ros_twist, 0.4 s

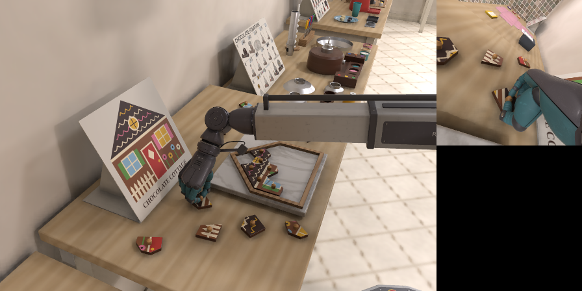R 623 497 7, 0 1 -100, -23 97 1, 0, tips 18 33 104, 19 59 104, 6 36 87, -9 32 78, -18 32 70. Base. Camera 29 1027 721, 59 -59 -55, -69 -72 4

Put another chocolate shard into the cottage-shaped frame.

twist: {linear: {x: -0.001, y: 0.000, z: 0.012}, angular: {x: 0.00, y: 0.00, z: 0.00}}
gripper: {position: 0.000}
thumb: {thumb_x: 0.002, thumb_y: 0.008, thumb_z: -0.007}
index: {index_x: 0.003, index_y: -0.009, index_z: -0.006}
middle: {middle_x: 0.001, middle_y: -0.004, middle_z: -0.009}
ring: {ring_x: 0.000, ring_y: -0.002, ring_z: -0.009}
little: {little_x: 0.004, little_y: -0.003, little_z: -0.011}
cmd_vel: {linear: {x: 0.000, y: 0.000}, angular: {z: 0.000}}
